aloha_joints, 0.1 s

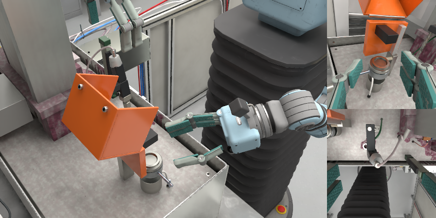R joints 104 -12 11 3 -115 13, 533 -100 271, 0 0 -100, 0 -100 0, 120. L joints 22 9 109 45 -65 167, 549 122 133, 77 -55 -31, -51 -83 22, 61. Torso joints 464. Camera 850 417 626, -48 -55 -69, -75 66 0
[0.375, 0.159, 1.910, 0.777, -1.142, 2.919, 0.51, 1.821, -0.212, 0.194, 0.058, -2.010, 0.230, 1.00, 0.464]

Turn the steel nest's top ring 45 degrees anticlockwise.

[0.371, 0.158, 1.908, 0.778, -1.133, 2.919, 0.51, 1.816, -0.212, 0.204, 0.056, -2.015, 0.230, 1.00, 0.464]
